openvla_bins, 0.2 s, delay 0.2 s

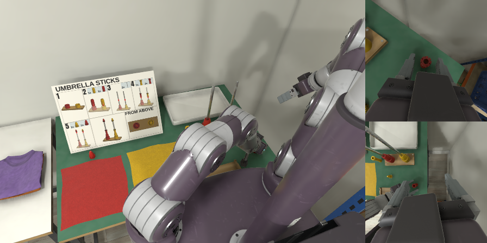R 432 -104 983, -29 26 92, 87 -33 36, 94. L 338 101 1102, 45 10 89, 73 53 -43, 56. Base. Camera 1680, 5 -68 -74

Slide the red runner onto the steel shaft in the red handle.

128 128 128 128 128 128 255 128 128 129 128 128 128 152 128 128 128
